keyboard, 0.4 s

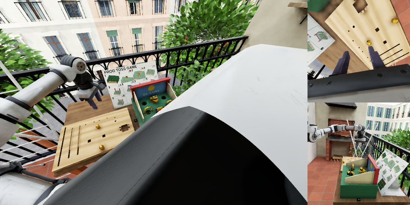R -314 418 387, 0 100 1, -5 1 -100, 48. Base. Camera 647, 0 73 68, 100 0 0

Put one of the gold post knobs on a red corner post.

> a45 f71 s30 e4
